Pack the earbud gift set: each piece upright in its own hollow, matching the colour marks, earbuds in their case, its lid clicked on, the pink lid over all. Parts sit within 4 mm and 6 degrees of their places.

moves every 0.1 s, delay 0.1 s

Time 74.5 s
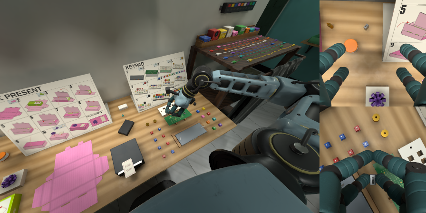C549 R516605329456590500500500600000t519494630i519507630m481510631r481489631e610553297 L330598281475585546588499548068t519542631i519458631m481458631r481542631e414521251 E471549

hold
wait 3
R499500499
hold
R499500499
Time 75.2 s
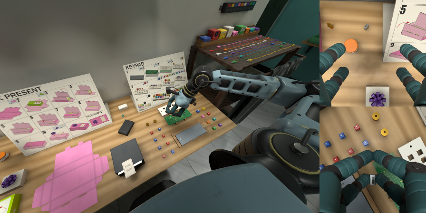C549 R516605329456590500500500600000t519494630i519507630m481510631r481489631e610553297 L330598281475585546588500548068t519542631i519458631m481458631r481542631e414521251 E471549

hold
hold
Le505509508
L500500498500499500500e511526521
Le515543530
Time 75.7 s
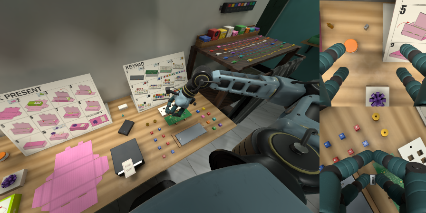C549 R516605329456590500500500600000t519494630i519507630m481510631r481489631e610553297 L330598281475585546588499548068t519542631i519458631m481458631r481542631e414522251 E471549

Le515555531
Le513563526
Le508565518
Re499501502 Le504567510
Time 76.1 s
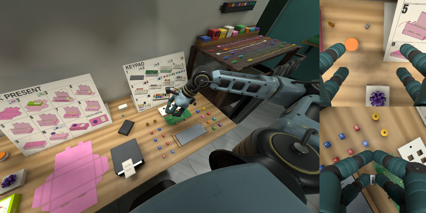C549 R516605329456590500500500600000t519494630i519507630m481510631r481489631e610553297 L330598281475586545587500549068t519542631i519458631m481457631r481542631e419538261 E471549

Le499568501
Le497566494
Le491566485
Le487562478
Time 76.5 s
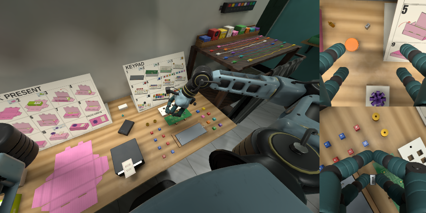C549 R516605329456590500500500600000t519494630i519507630m481510631r481489631e610553297 L330598281474586545587500549068t519542631i519457631m481457631r481542631e419560263 E471549

Le483559470
Le480552464
Le477546458
Le477537457
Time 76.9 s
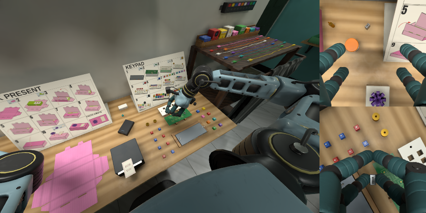C549 R516605329456590500500500600000t519494630i519507630m481510631r481489631e610553297 L330597281474586545587501549068t519542631i519457631m481457631r481542631e414580254 E471549

hold
hold
hold
hold
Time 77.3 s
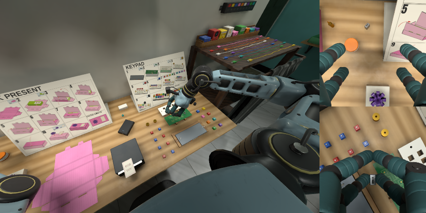C549 R516605329456590500500500600000t519494630i519507630m481510631r481489631e610553298 L330598282475586545587500549068t519542631i519457631m481457631r481542631e409589244 E471549

L507499501502501501500
L516499504502502501500
L532498509504503502500e522517504
L546496515505505503500
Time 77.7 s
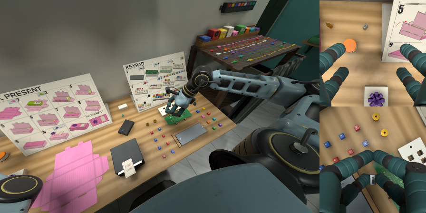C549 R516605329456590500500500600000t519494630i519507630m481510631r481489631e610553297 L332598282474585547588500548068t519542631i519457631m481457631r481542631e411591244 E471549

L560495519506507503500
L567493523507509502500
L570492526506510502500
L570491529505511501500
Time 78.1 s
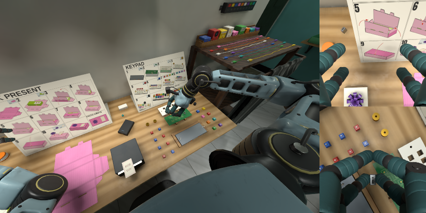C549 R516605329456590500500500600000t519494630i519507630m481510631r481489631e610553297 L350596288474580554591501542068t519542631i519457631m481457631r481542631e423599246 E471549

L569491532503512500500e531514497
L567492534502514499500e517515489
L566494536501516499500e506514486
L565495538500517499500e501510489
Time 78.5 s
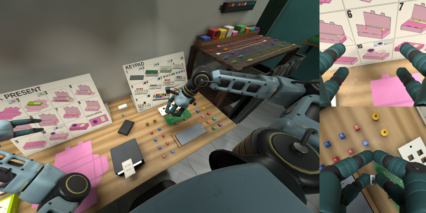C549 R516605329456590500500500600000t519494630i519507630m481510631r481489631e610553297 L373593300480577560596501530068t519542631i519457631m481457631r481543631e435604246 E471549

L565497540499518499500e499504495
L565498540498519499500e498500500
L565499540497520499500e499495506
L565500539495520499500e498491510
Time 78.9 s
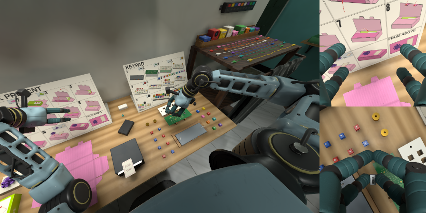C549 R516605329456590500500500600000t519494630i519507630m481510631r481489631e610553298 L396592314493578562599502510068t519542631i519457631m481457631r481542631e436606244 E471549

L565501539493520499500e494487513
L566505537491518500500e495484516
L567511533488517501500e495481517
L567518528485515502500e498479519
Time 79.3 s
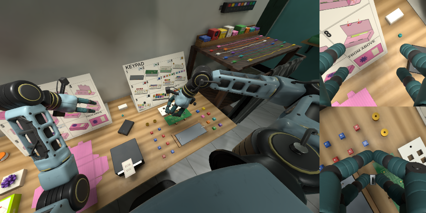C549 R516605329456590500500500600000t519494630i519507630m481510631r481489631e610553297 L419593328506583555599501487068t519542631i519457631m481457631r481542631e435602248 E471549

L565529520482513504500e499479518
L560540512479511505500e497480516
L551552501477508506500e500485512
L540559491477505507500e502490509
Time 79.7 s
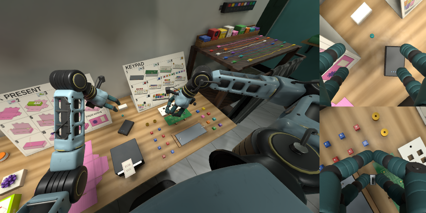C549 R516605329456590500500500600000t519494630i519507630m481510631r481489631e610553297 L442602336509593535596501471068t519542631i519457631m481457631r481542631e434595254 E471549

L527560482479502507500e504497503
L517556478482499506500e506503499
L508543478486497504500
L503528482490497502500
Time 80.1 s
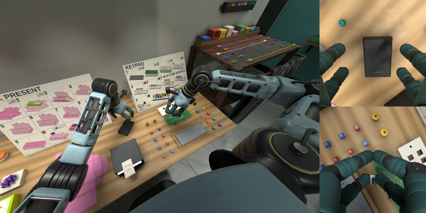C549 R516605329456590500500500600000t519494630i519507630m481510631r481489631e609553297 L453622331502600510595501467068t519542631i519457631m481457631r481542631e435593256 E471549

L501513488495498501500
hold
hold
hold
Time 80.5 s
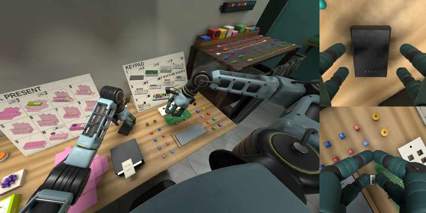C549 R516605329456590500500500600000t519494630i519507630m481510631r481489631e610553297 L454630327500600501595500470068t519542631i519457631m481457631r481542631e437596254 E471549

hold
hold
L498499499
L497500498
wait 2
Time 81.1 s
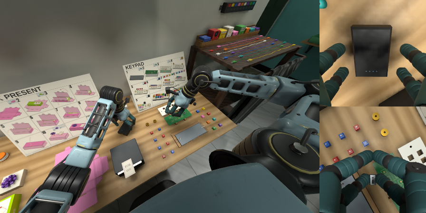C549 R516605329456590500500500600000t519494630i519507630m481510631r481489631e609553297 L454630327500600501595500470068t519542631i519457631m481457631r481542631e436596254 E471549

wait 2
L500503498
L499508497
L499513497
L499515498
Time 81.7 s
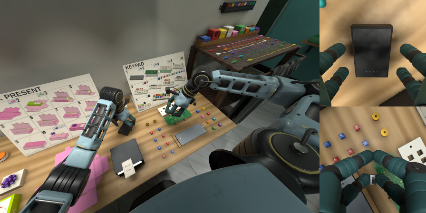C549 R516605329456590500500500600000t519494630i519507630m481510631r481489631e609553297 L454631326500600501595500470068t519542631i519457631m481457631r481542631e436596254 E471549

L500513498
L500509499
L500504499500499500500
hold
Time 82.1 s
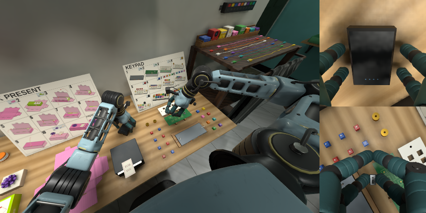C549 R516605329456590500500500600000t519494630i519507630m481510631r481489631e610553297 L453636326500600501595500470068t519542631i519457631m481457631r481542631e436598253 E471549

hold
hold
Lt500495500i500505500m500505500r500495500
L499500498
hold
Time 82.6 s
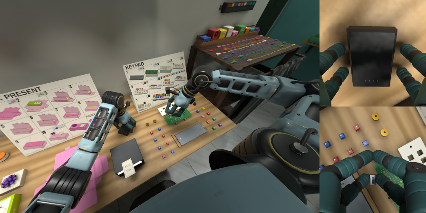C549 R516605329456590500500500600000t519494630i519507630m481510631r481489631e610553297 L453636326500600500596500471067t519541631i519458631m481458631r481542631e437598253 E471549

Lt500495500i500505500m500505500r500495500
L500500499t500495500i500505500m500505500r500495500
Lt500495500i500505500m500505500r500495500
Lt500500499i500500499m500500499r500495500
Lt500495499i500508499m500508499r500492499
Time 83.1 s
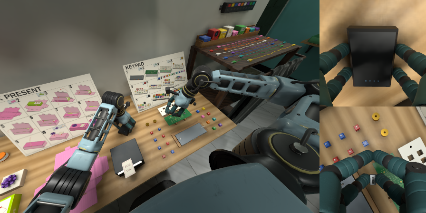C549 R516605329456590500500500600000t519494630i519507630m481510631r481489631e610553297 L453636326500600500596500471055t519535631i519463631m481463631r481535631e437598253 E471549

Lt500484496i500525494m500525494r500476494
Lt500474493i500539487m500540487r500463487
Lt500472492i500542485m500542485r500460484
R499498498 Lt500473492
R500495498 L500495499
R500488499 L500488499
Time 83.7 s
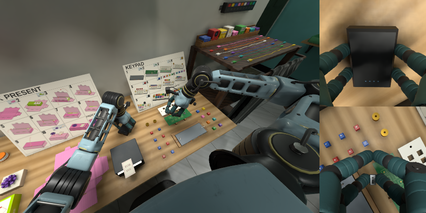C549 R516605329456590500500500600000t519494630i519507630m481510631r481489631e610553297 L453637326500600500596500471051t519533630i519465631m481465631r481533631e437598252 E471549

R500471499 L500470499
R499456499 L500453499e489482512
R499454498 L500440498e481472516
R499463498 L499438498e472461518
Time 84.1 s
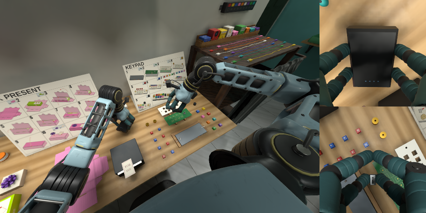C549 R516595329456590500501500600000t519494630i519507630m481510631r481489631e609552297 L454626326500600501596500471051t519533630i519465631m481465631r481533631e436595254 E471549

R500479498 L499449498e475462515
R500490499 L499463498e481469511
L499480498e490482506
Le496491503
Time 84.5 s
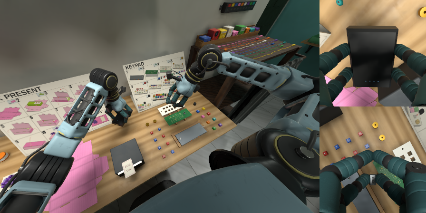C549 R516587329456590500500500600000t519494630i519507630m481510631r481489631e609552298 L454610326500600501596501471051t519533630i519465631m481465631r481533631e427584259 E471549

hold
hold
L500499499
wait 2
B501502502
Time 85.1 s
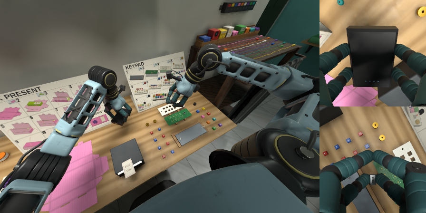C549 R516587329456590500500500600000t519494630i519507630m481510631r481489631e609552298 L453609326500600500596500471051t519533630i519465631m481465631r481533631e426582260 E471549

B503507508
B507515517
B511524527
B515533537
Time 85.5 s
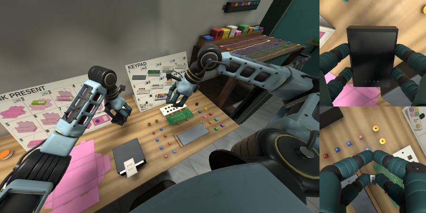C549 R515588329456590500500500600000t519494630i519507630m481510631r481489631e607552299 L453609326499600500596501471051t519533630i519465631m481465631r481533631e425582259 E471549

B518540546
B520546553
B522552559
B525558565
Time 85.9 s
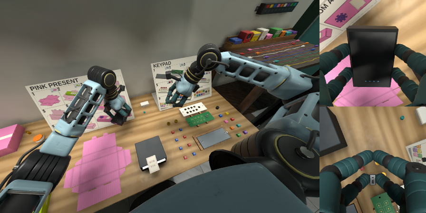C549 R515588329456590500500500600000t519494630i519507630m481510631r481489631e604552300 L453609326500600500596500471051t519533630i519465631m481465631r481533631e422582257 E471549

B526562570
B527565573
B527568576
B528569577
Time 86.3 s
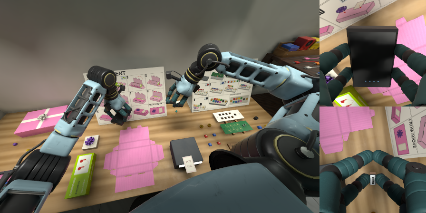C549 R516588329456590500500500600000t519494630i519507630m481510631r481489631e609551298 L453609325500600500596500471051t519533630i519465631m481465631r481533631e426582259 E471549

B528568576
B527566574
B526563571
B525560568
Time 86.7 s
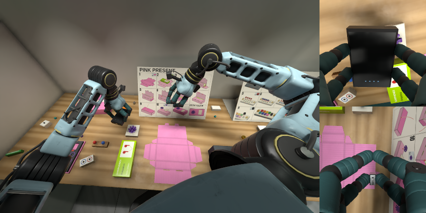C549 R516587329456590500500500600000t519494630i519507630m481510631r481489631e609552298 L454609325500600500596500471051t519533630i519465631m481465631r481533631e427582259 E471549

B523555562
B521549556
B519543548
B516536541
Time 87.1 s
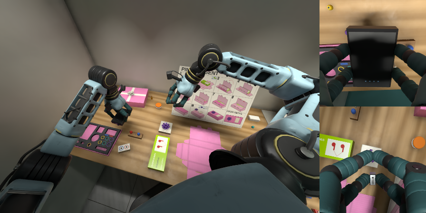C549 R517587329457590500500500600000t519494630i519507630m481510631r481489631e610552298 L454609326500600500596500471051t519533630i519465631m481465631r481533631e427582259 E471549

B512528532
B509519522
B505510512
hold
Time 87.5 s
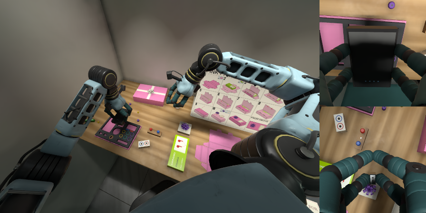C549 R517587329457590500500500600000t519494630i519507630m481510631r481489631e610552298 L454609326500600501596500471051t519533630i519465631m481465631r481533631e428582260 E471549

hold
hold
hold
hold
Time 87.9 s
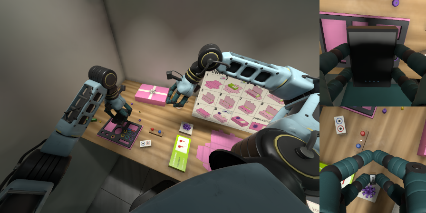C549 R516587329456590500500500600000t519494630i519507630m481510631r481489631e608552298 L454609326500600500596500471051t519533630i519465631m481465631r481533631e426582260 E471549

hold
hold
hold
L496497493e492498498
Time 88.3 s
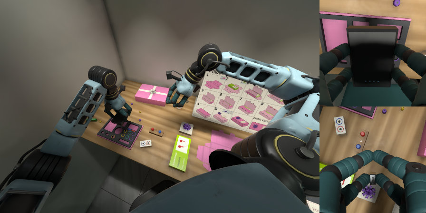C549 R516587329456590500500500600000t519494630i519507630m481510631r481489631e609552298 L454609326500600500596500471051t519533630i519465631m481465631r481533631e426582260 E471549

L490495486e481497493
L479494473e464497484
R498499498 L469495459e452499473
R492499497 L460497447e441496461
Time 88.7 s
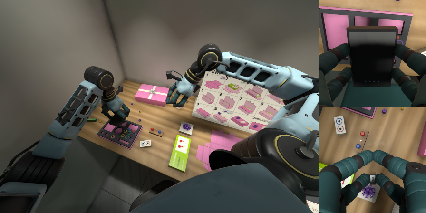C549 R516587329456590500500500600000t519494630i519507630m481510631r481489631e609552298 L451608322500600501596500471051t519533630i519466631m481465631r481533631e420582257 E471549

R482499496500501500500 L455498440e435488450
R465499494500502500500 L453499437e434475443
R448499491500504500500 L452499436e439466437
R434499489501505500500 L452500435e447461430
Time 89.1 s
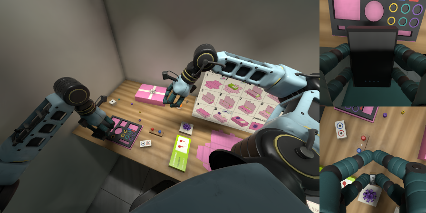C549 R513587329456590500501500600000t519494630i519507630m481510631r481489631e606551303 L439607306499600502596501471051t519533630i519465631m481465631r481533631e399579241 E471549

R426499488501506500500 L452499435e459466426
R422499487501507500500 L452499434e471473422
R421499487500508501500 L453499435
R421500487501509501500 L453499435
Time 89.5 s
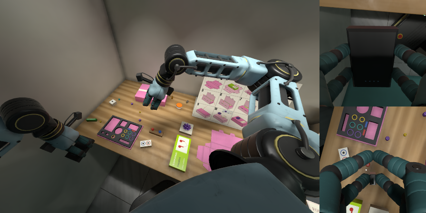C549 R487588325458590503508500600000t519494630i519507630m481510631r481489631e586549319 L421607282500600502596501471051t519533630i519465631m481465631r481533631e384567216 E471549

R421502487501510501500 L454499436
R422507487501510501500 L456500439
R424514488501510502500 L460502445
R428524489501509502500e427504497 L470505459
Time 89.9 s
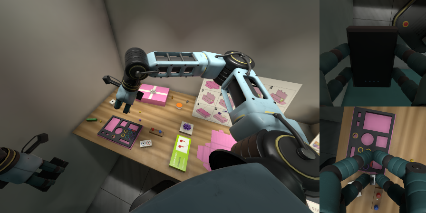C549 R460589321459591507518500598000t519494630i519507630m481510631r481489631e558547328 L406608261500600501596500471051t519533630i519465631m481465631r481533631e383559187 E471549

R433534490501509502500e431510491 L481507473
R442547492501508502500e441517488 L492506487
R453558494501508502500e451524486 Le502499496
R467563495501507502500
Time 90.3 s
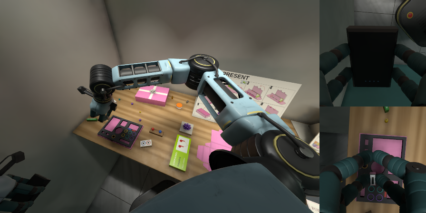C549 R436599318460591512529500596000t519494630i519507630m481510631r481489631e534550326 L397610249500600501596500471051t519533630i519465631m481465631r481533631e388552173 E471549

R480562497501505502500
R491550498501503501500
R497535499501502501500
R501519500
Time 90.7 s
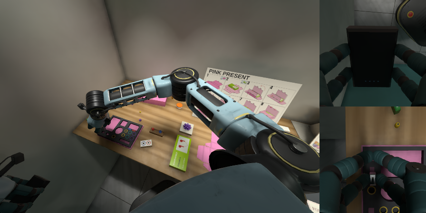C549 R427620316460590515535500594000t519494630i519507630m481510631r481489631e524559321 L397610249500600500596500471051t519533630i519465631m481465631r481533631e388552173 E471549

hold
hold
hold
hold
